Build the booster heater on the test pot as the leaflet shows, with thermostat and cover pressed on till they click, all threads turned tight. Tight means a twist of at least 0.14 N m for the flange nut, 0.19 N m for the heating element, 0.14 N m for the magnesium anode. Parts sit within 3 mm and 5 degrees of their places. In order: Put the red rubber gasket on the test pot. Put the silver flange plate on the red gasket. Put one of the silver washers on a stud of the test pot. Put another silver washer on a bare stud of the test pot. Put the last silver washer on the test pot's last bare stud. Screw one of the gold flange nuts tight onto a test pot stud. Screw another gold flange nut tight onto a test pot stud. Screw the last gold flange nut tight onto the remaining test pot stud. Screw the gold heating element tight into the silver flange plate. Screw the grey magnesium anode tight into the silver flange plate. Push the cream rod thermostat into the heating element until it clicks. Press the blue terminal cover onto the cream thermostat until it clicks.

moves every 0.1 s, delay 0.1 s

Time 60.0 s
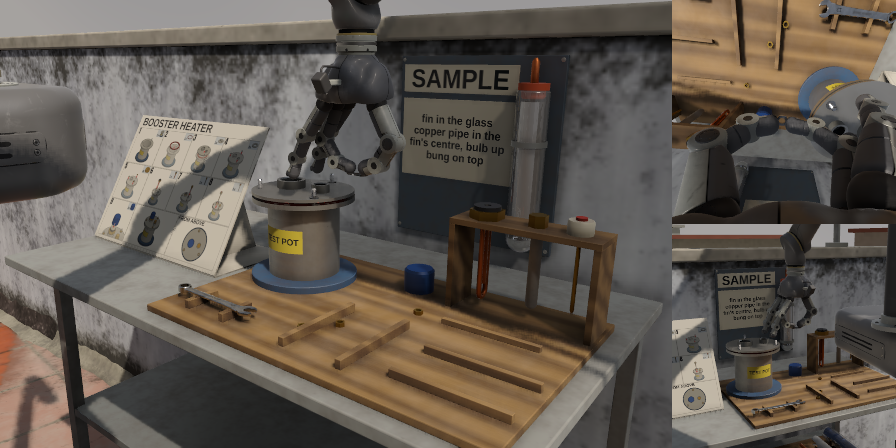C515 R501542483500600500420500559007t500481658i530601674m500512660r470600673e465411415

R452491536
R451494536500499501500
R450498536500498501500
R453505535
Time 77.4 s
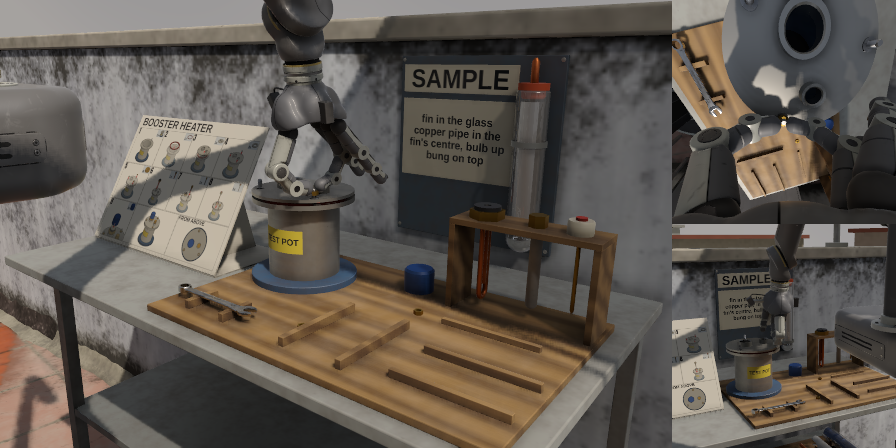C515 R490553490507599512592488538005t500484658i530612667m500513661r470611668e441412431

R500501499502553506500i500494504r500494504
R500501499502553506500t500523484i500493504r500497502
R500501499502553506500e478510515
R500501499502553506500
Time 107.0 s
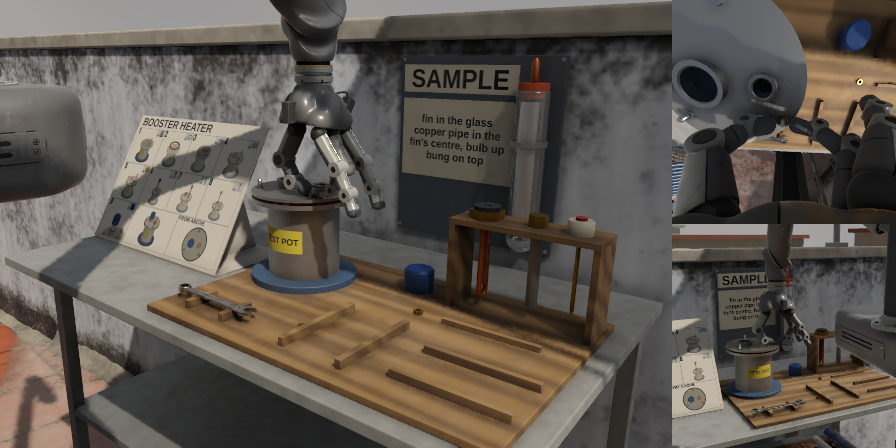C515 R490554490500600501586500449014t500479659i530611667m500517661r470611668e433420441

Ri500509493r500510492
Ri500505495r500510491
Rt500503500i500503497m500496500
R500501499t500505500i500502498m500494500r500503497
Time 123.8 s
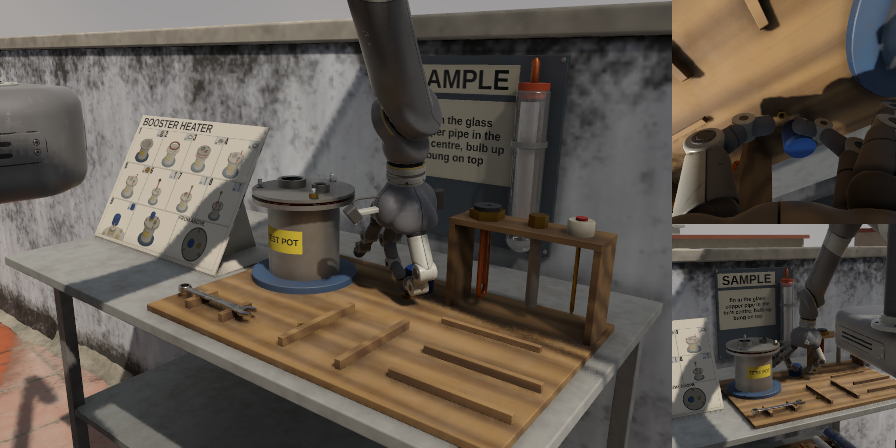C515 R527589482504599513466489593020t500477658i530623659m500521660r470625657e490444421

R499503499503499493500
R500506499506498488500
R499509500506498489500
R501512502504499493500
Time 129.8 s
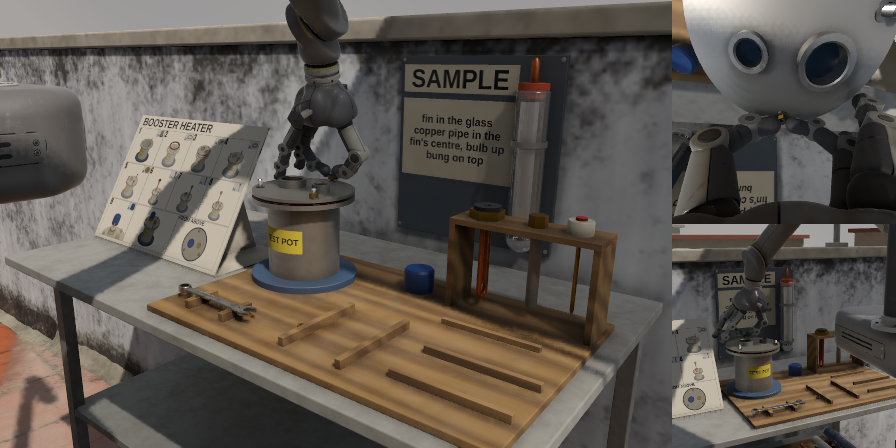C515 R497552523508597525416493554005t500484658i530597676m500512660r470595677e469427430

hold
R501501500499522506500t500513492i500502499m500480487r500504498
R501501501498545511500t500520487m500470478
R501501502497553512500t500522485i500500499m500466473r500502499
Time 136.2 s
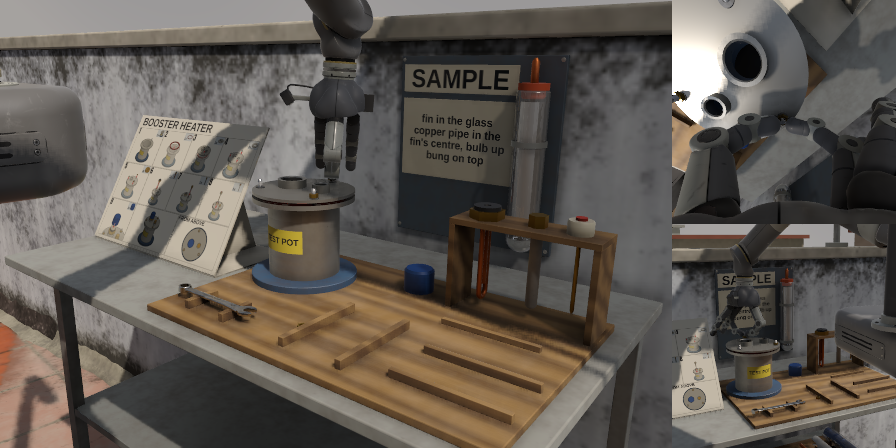C515 R497553524495600499523502597005t500483658i530616664m500512660r470616664e460441445

R500501500496550497500
R500501500496550497500t500508495i500497502m500488494r500499500
R500501500496551496500t500509495r500499501
R500501500496552496500i500498502m500487493r500498501
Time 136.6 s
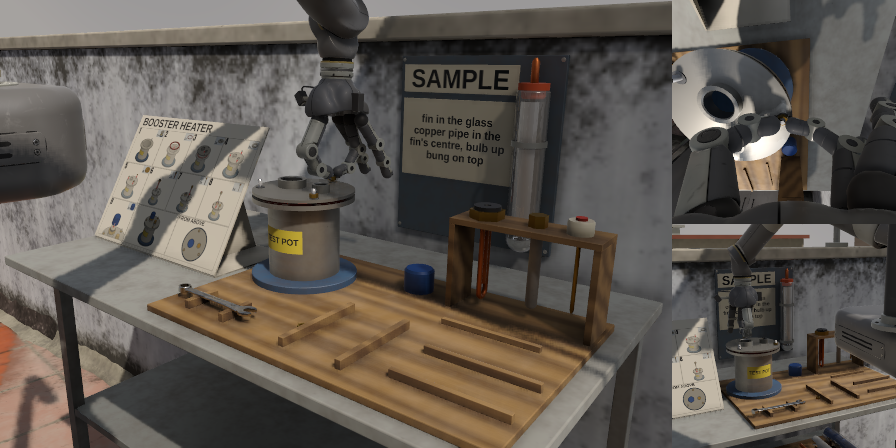C515 R497553523498600495585504552005t500483658i530613666m500512660r470614665e453443449

R501501500496553495500
R500501500496553495500t500510494i500498502m500486492r500498502
R500501500496553494500
R501501500495553494500t500511494i500498501m500484491r500498501
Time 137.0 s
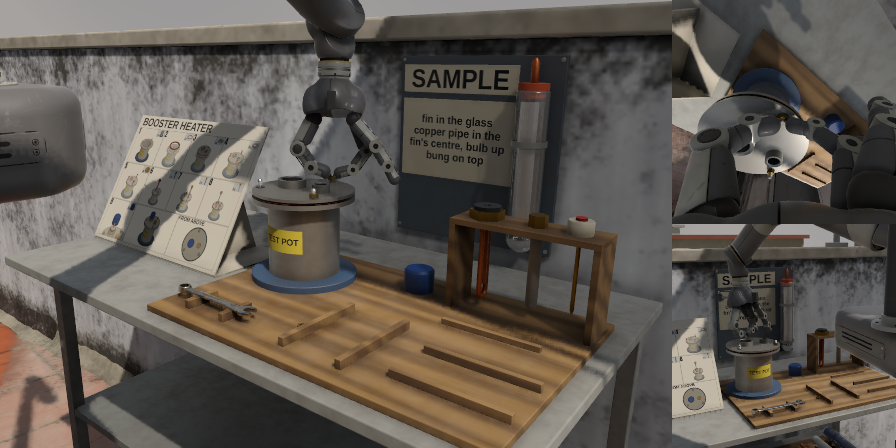C515 R497553523499600491596498473005t500483658i530612667m500512660r470612667e447447453

R501501500495553494500
R501501500495553493500t500512493i500499501m500483489
R501501500495552492500i500498501m500481488r500499501
R501501500496535495500
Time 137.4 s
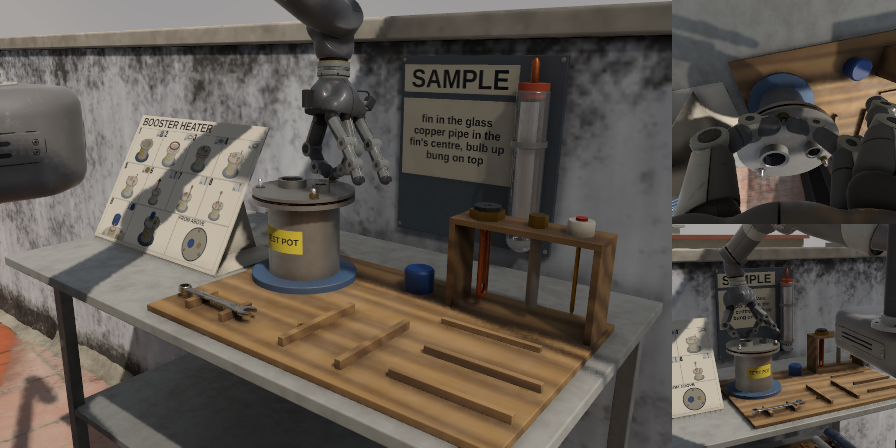C515 R497553523499599484545486412005t500484658i530610668m500512661r470610668e444455457

R501501499498513498500t500513492m500480486r500498502
Ri500499501m500479485r500497501
hold
Rt500512493i500498501m500480487r500499501
R502501499500499500500t500505497i500499500m500491495r500501500
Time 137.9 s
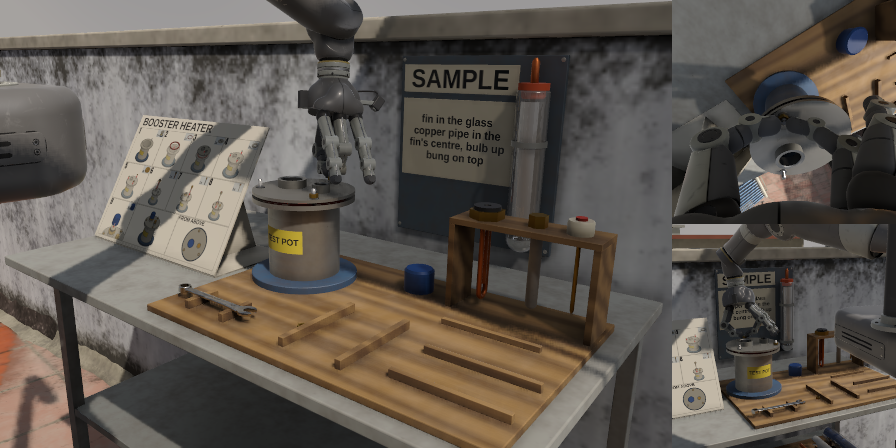C515 R497553523499598483534484407005t500484658i530607670m500513661r470607670e444457457

R502501499500496501500t500499500i500501499m500501500r500501500
R502501499502480503500t500498500m500502500
R502501499504461505500t500497500m500504500
R501500499505451507500t500497500m500504500
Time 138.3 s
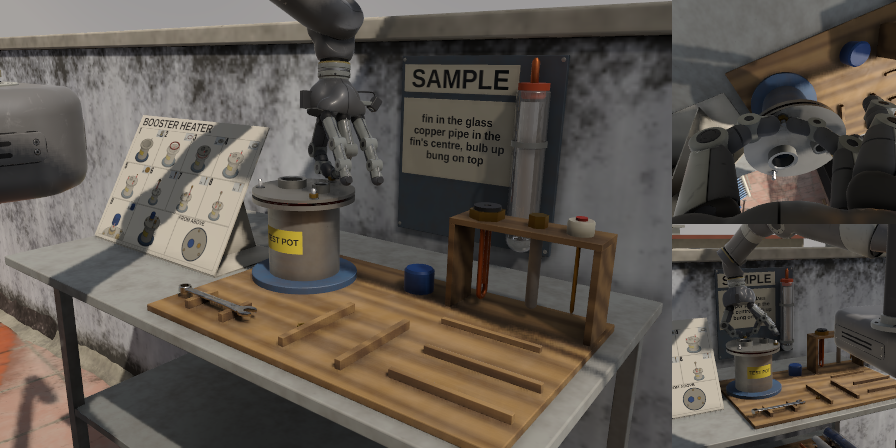C515 R497553523500599485562489422009t500482658i530608669m500514661r470608670e444453456

R500500499504448507500t500497500
R500500500504448506500
R500500501505449505500
R500499500504449505500t500501500i500507495m500501500r500507495
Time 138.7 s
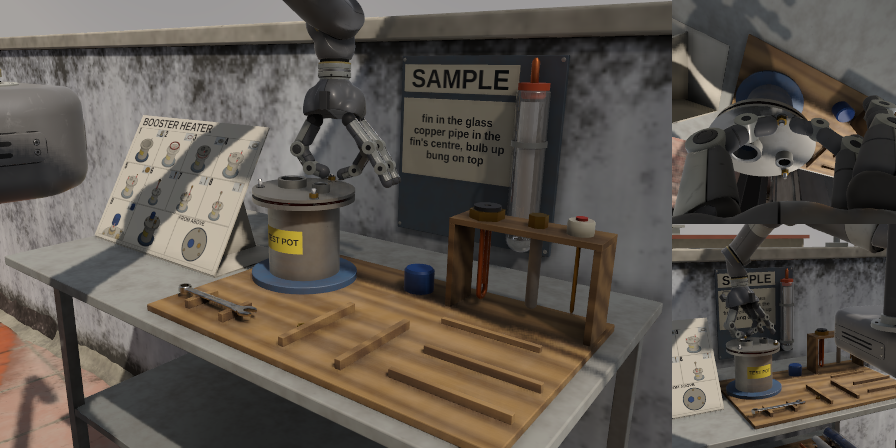C515 R498553523499600492600500490014t500479658i530608669m500517661r470608670e449446452

R500499500504449505500i500512492m500500499r500512492
R500500501504449504500i500512492r500513490
R500500500504448504500t500501500i500509493r500509493
R500499500504448504500i500505496r500506495
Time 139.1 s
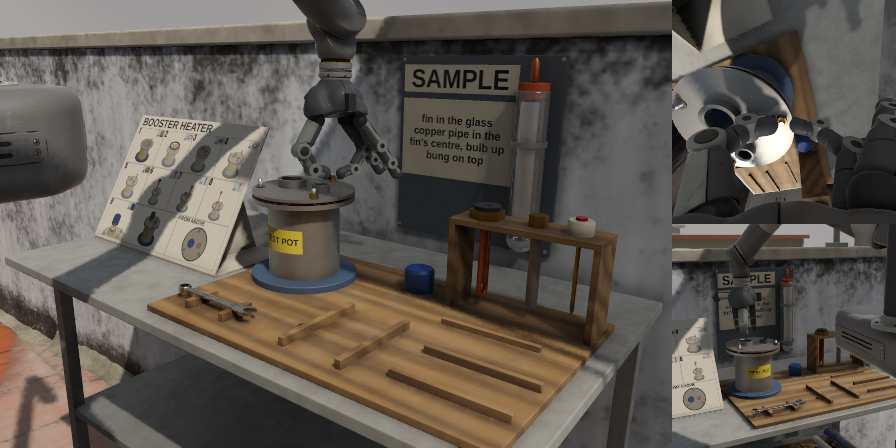C515 R497553524498600496576504565013t500481658i530622660m500517660r470621660e455443448

R500499500504449504500i500503497
R500500500504450503500
R499500500504451503500
R499500500504451503500
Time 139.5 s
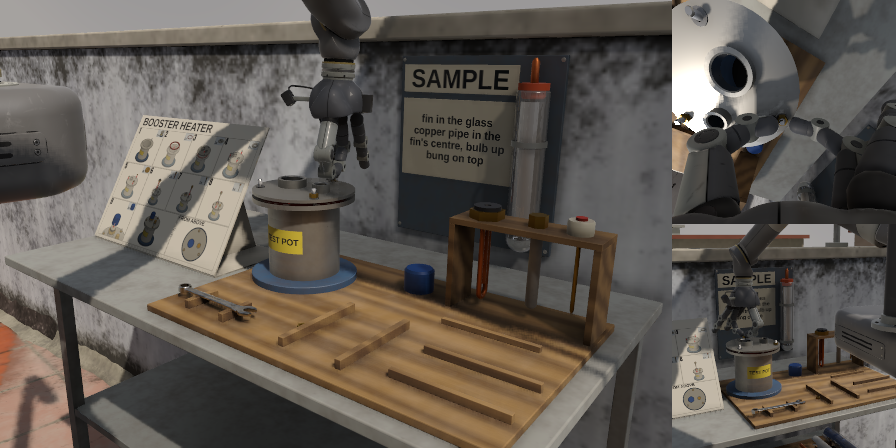C515 R497553524494600499508501600013t500481658i530624657m500517660r470624657e462441444

R500500499504451503500
R500500499505452504500
R500500499505453504500
R500500500504462503500
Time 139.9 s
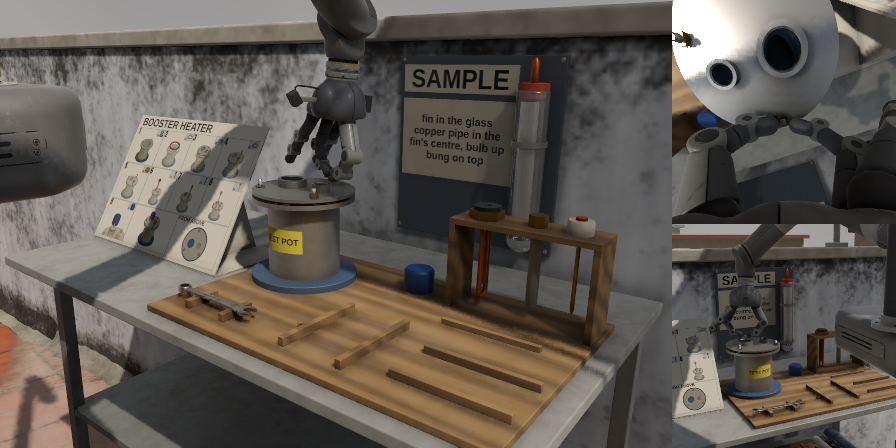C515 R497553524489599500438493578013t500481658i530624657m500517660r470624657e469443441

R500500500502481501500
hold
hold
Rt500503500m500497500
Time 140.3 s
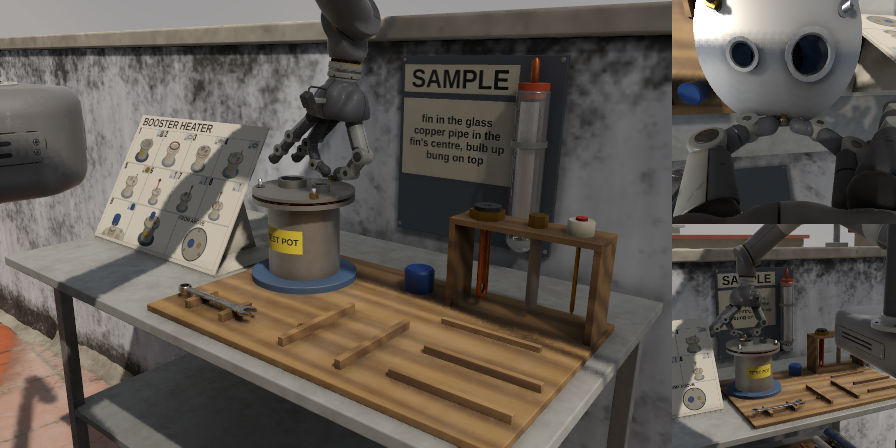C515 R497553524488599500426491567013t500481658i530624657m500517660r470624657e470444440

R500499500500501500500t500505500m500495500
R499499500500503500500m500495500
R499500500499507500500t500499500m500495500
R499501500497523499500t500504497i500499501m500493496
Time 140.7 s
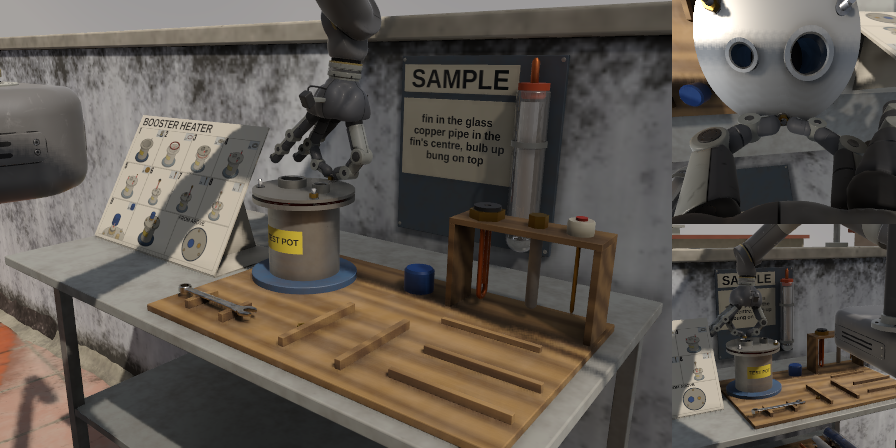C515 R497553524488599500430491571007t500483659i530624657m500513661r470624657e470444440

R500501501495540497500t500512492i500494505m500480487r500497503
R500500500495547496500t500520486i500493506m500471477r500493506
R500500500496549497500t500522485i500492506m500468474r500491508
R500500500496549497500t500523484i500492506m500467474r500492506
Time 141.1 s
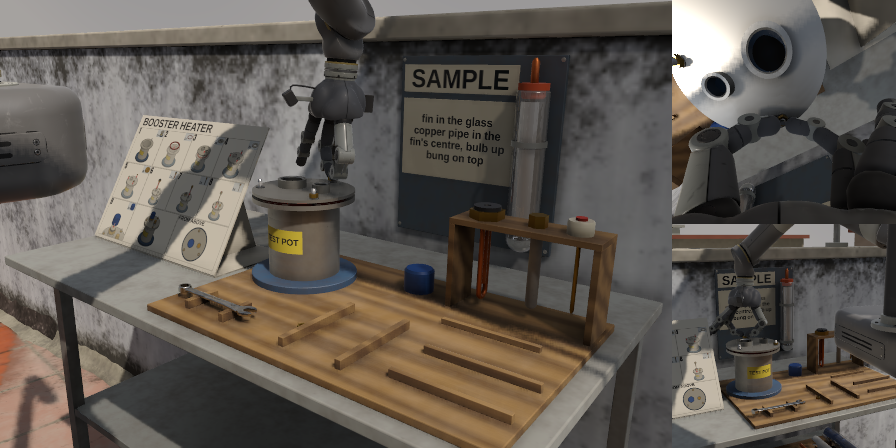C515 R497553524493600500490500599005t500483658i530618663m500512660r470619662e464442443

R501500500495549497500i500492506r500491506
R501500500496549497500i500492505r500494504
R501500500496550496500i500492505
R501500500496551496500i500492505r500502499
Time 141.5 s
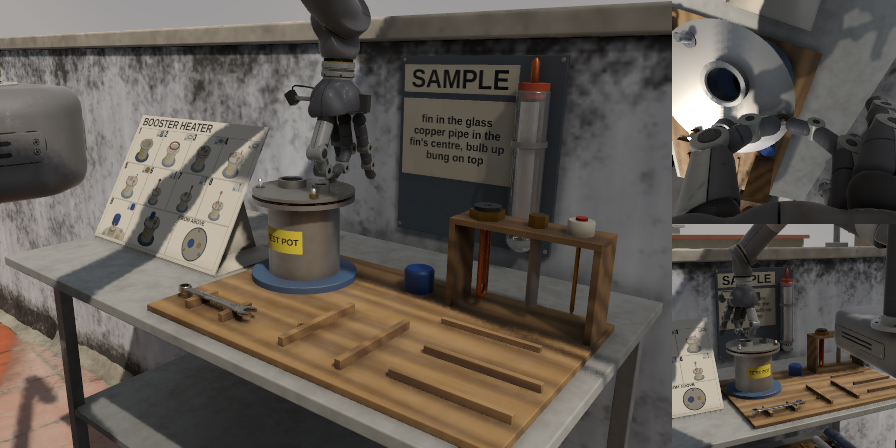C515 R497553524496600497562505579005t500484659i530608669m500512660r470605672e457442447

R500501500496552496500i500492505
R500501499496552495500t500523483i500492504
R500501499496551495500
R500501499496551495500i500495502
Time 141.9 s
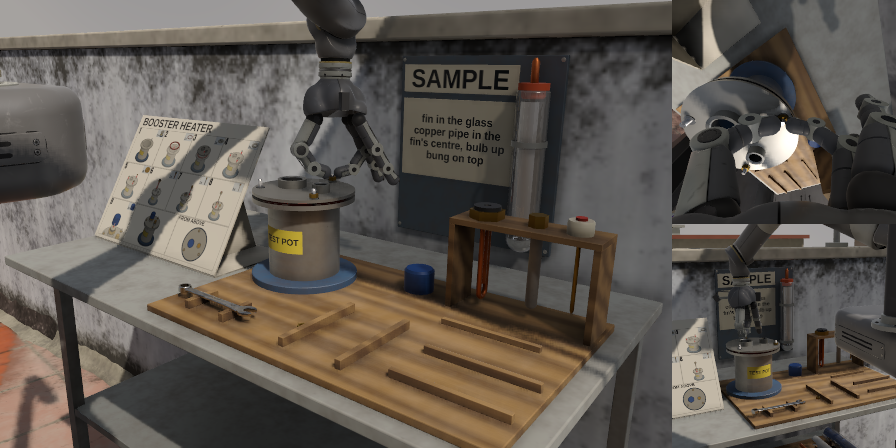C515 R497553523499600493599502510005t500484659i530598675m500512660r470607671e450445451

R500501499496551495500
R501501499495551494500
R500501499495551494500
R500501499495551493500
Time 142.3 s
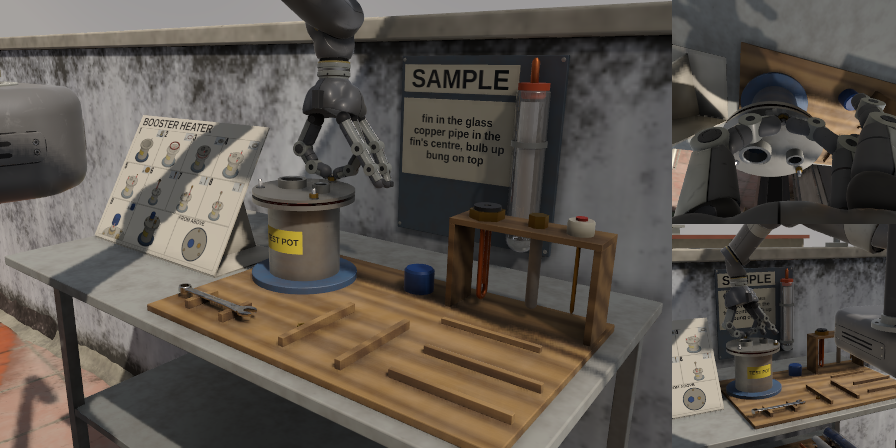C515 R497553523499599487577493436005t500484658i530596676m500513661r470607671e446451455

R500501499495550493500
R500501499496535495500
R501501499498514498500t500522484i500499501m500466471
hold
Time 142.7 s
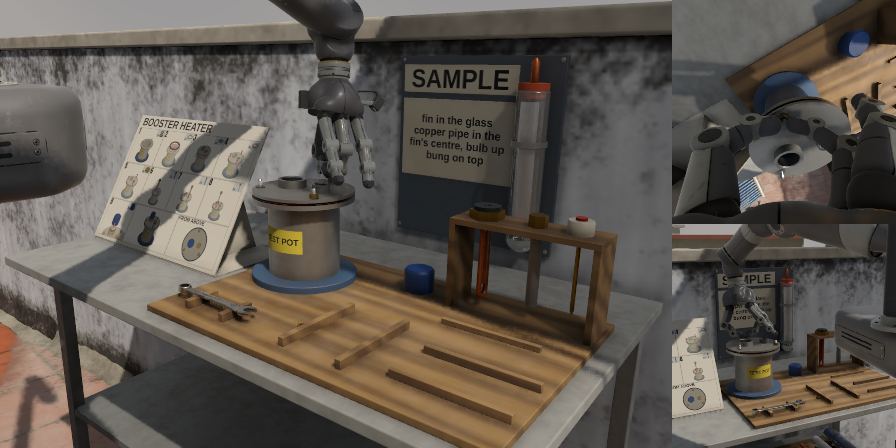C515 R497553523499599483535485407005t500485658i530596676m500513661r470607671e444456457

hold
Rt500515491m500475483
R501501498500494501500t500504498m500493497
R501501498502475503500t500499500i500501499m500501500
R502501499504456506500t500497500m500503500
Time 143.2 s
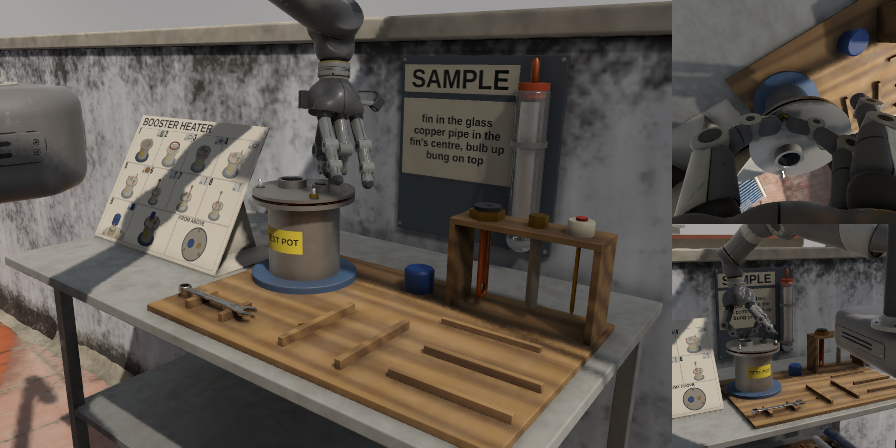C515 R497553523499599483542486411005t500484658i530595676m500513661r470607671e444454457

R502501499505447507500t500496500m500504500
R501500500505446507500t500496500m500504500
R500500499504446506500m500503500
R500500500504446505500i500502499m500502500r500501499
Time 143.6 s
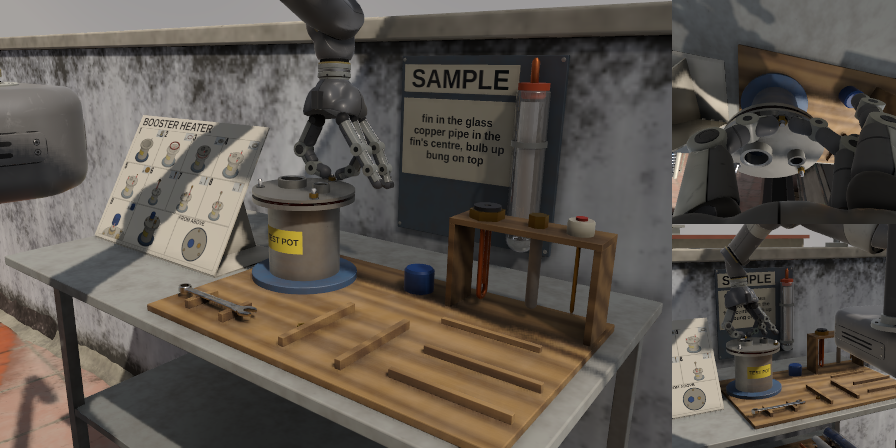C515 R498553523499599490595497468013t500480658i530596676m500517661r470607671e448447453

R500499501504448505500t500501500i500512494r500507495
R500499501504449505500i500517491m500500499r500507495
R500499500504449504500i500516490m500499499r500514489
R500500500504449504500i500515489r500510492
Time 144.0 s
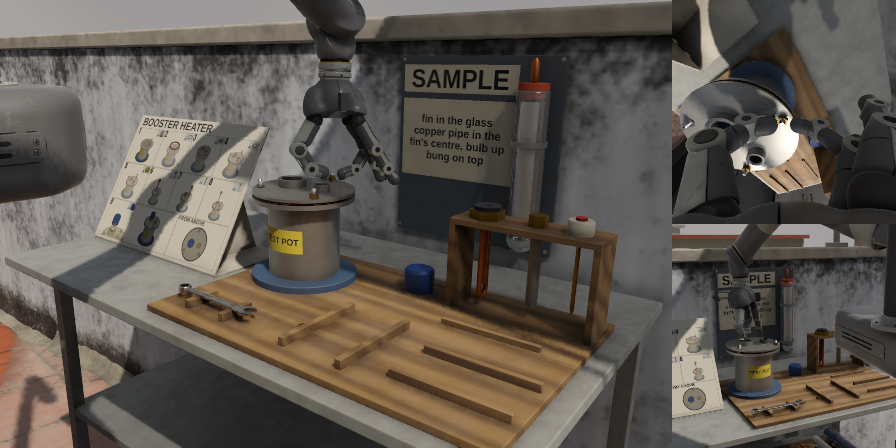C515 R498553524498600495588504546014t500480658i530610669m500518661r470611668e454443449

R499500500504449504500i500512491r500507494
R500500500504449504500i500509493r500505496
R500499500504450503500r500504497
R500500500504451503500r500505496
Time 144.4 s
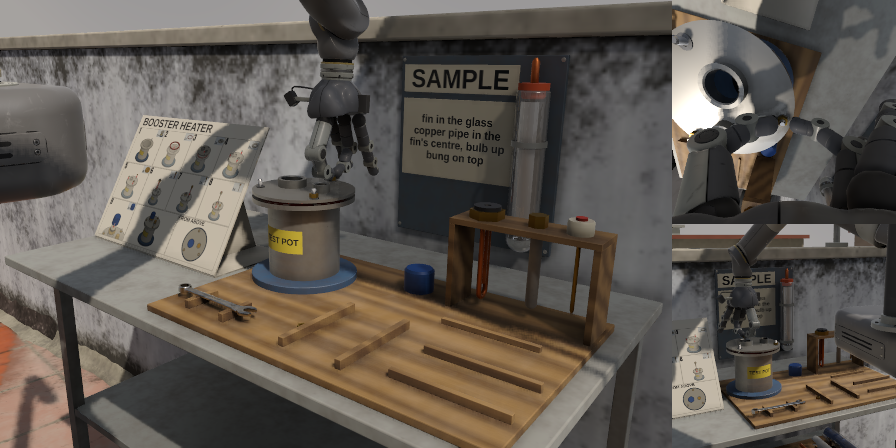C515 R497553524495600499529503596013t500481658i530624658m500517661r470616664e461442445

R499500500504451503500r500505496
R499500499504452504500r500505495
R500500499505452504500r500505495
R500500499506453504500
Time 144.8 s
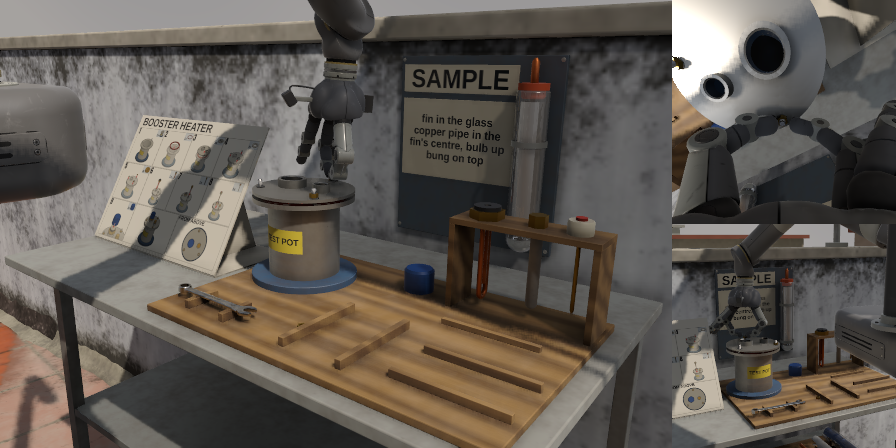C515 R497553524490600500455496589013t500481658i530625657m500517661r470620661e468443441

R500500499506454503500
R500500499506454503500
R500500500506454504500
R501500500505468503500
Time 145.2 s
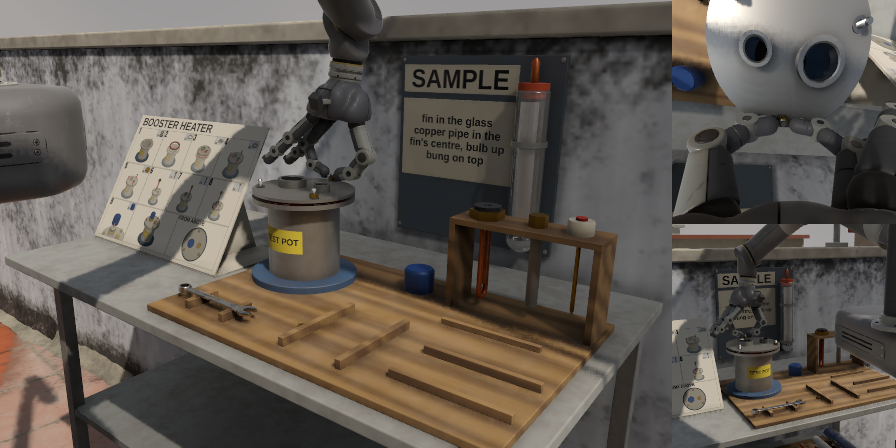C515 R497553523485599500408486537013t500481658i530625657m500517661r470620661e474446439

R500500500502487501500
hold
hold
R501500500500501500500t500502500m500498500
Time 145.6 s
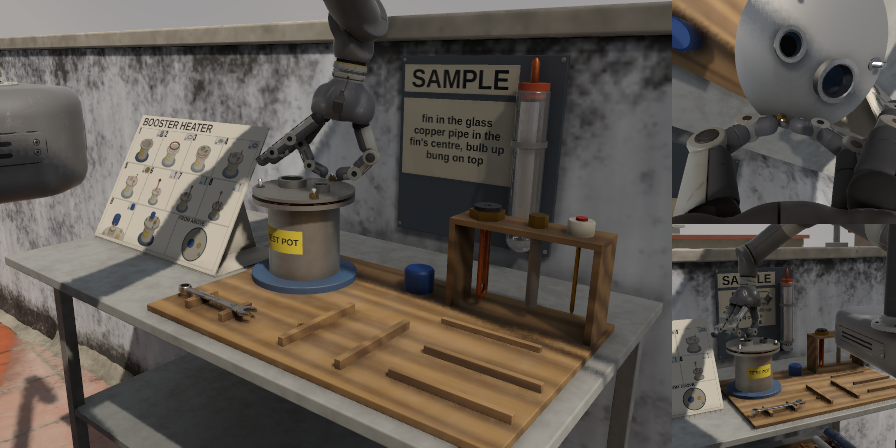C515 R496553523484599500403484516013t500481658i530625657m500517661r470620661e475447438

R502500500500502501500t500505500m500494500
R501500500500503500500
R500500500499506499500t500505500m500494500
R499500500497521498500t500502498m500494497r500504496e490493505
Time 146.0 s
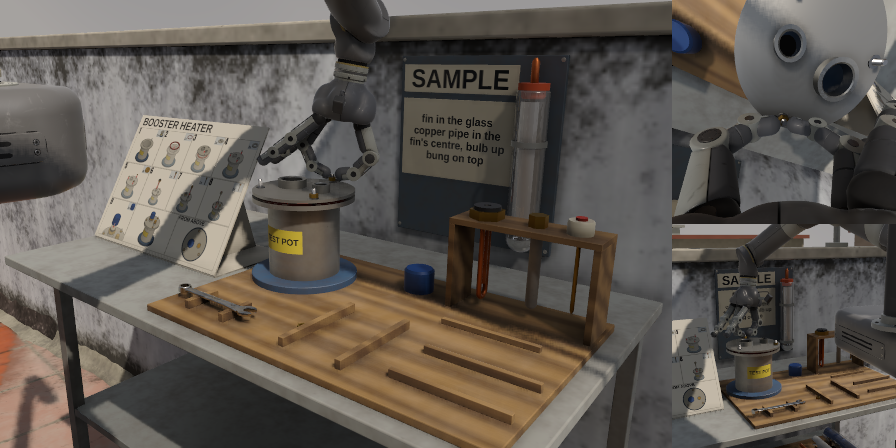C515 R497553523483599500403484520007t500483659i530624657m500514661r470620661e475447438

R499501500494538497500t500502497i500498501m500494496r500503497
R499501501493546497500t500503497i500497502r500502498
R500501501494548496500t500504497i500497502m500494496r500502498
R501500500494549496500t500505497i500495504r500502498
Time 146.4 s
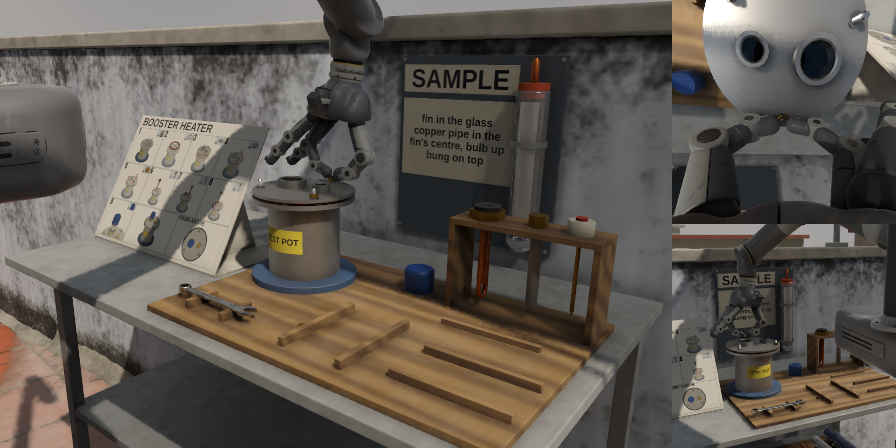C515 R497553524488599500430491571007t500482659i530622659m500513660r470618663e468443441

R500500500495549497500
R500500500495549497500t500505497i500496504m500492496r500503498
R501500500495549497500t500507496i500496503m500491496r500503498
R501500500495550496500
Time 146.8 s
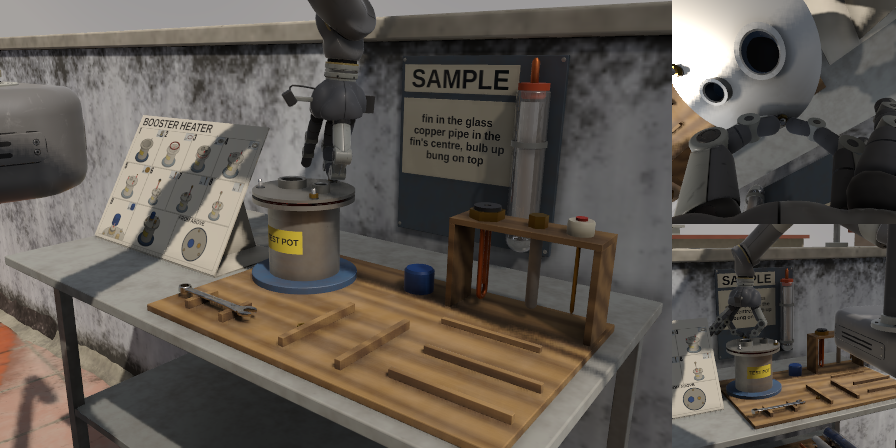C515 R497553524493600499498501600006t500483658i530618663m500513660r470617663e461442445

R501500500496551496500i500499501m500490495
R500500500496551497500t500508495i500499501m500489495r500499500
R500501500496551497500
R500501500496551496500t500510495i500500499m500488494
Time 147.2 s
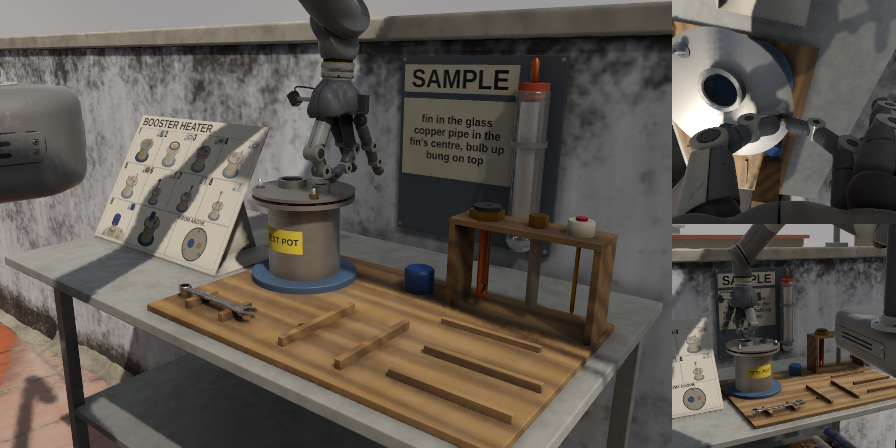C515 R498553524496600496570505572006t500483659i530615665m500512660r470615665e455443449

R500501500496551495500t500510494i500499500m500487493
R501501500496553495500i500497501r500504497
R501501499496554495500t500510494i500497502m500486492
R501501499496553495500
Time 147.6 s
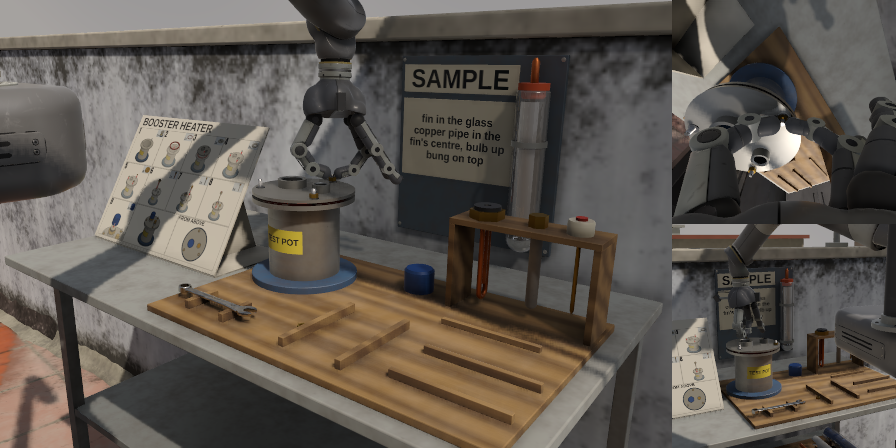C515 R497553523499600492600501498005t500483658i530612666m500512660r470613667e448447453

R500501500495553494500t500511493i500498502m500484491
R500501500495553493500
R500501499495553493500t500512493i500498502m500483489r500502499
R501501499495549493500
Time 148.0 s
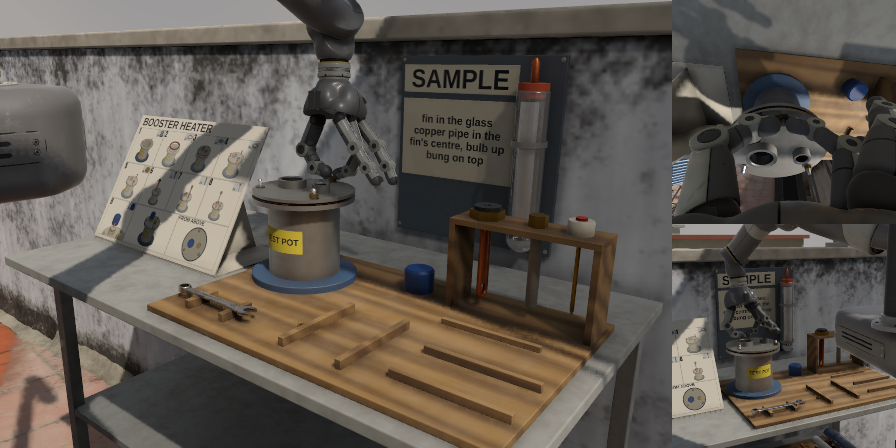C515 R497553523499599486566490426005t500484658i530610668m500512661r470614666e444454456

R501501500496530496500t500512493i500498501m500481488
R501501499t500513493i500499500m500480487r500499501
R501501499500501499500t500513492i500499500m500479486r500497502
Ri500498501m500478485r500498502
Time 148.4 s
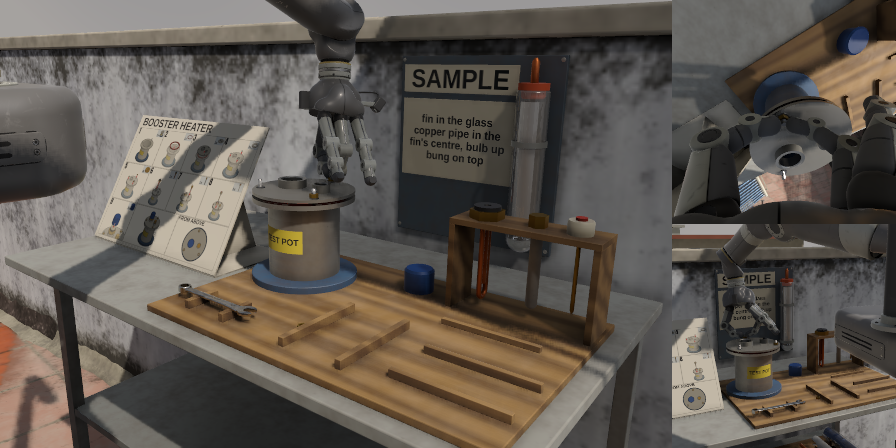C515 R497553523498598483534484407005t500484658i530608669m500513661r470615665e444457458

hold
Rt500511494m500482489r500499500
R501501499500498501500t500504498i500501500m500494497r500499500
R501501499500494501500t500499500i500501499m500501500
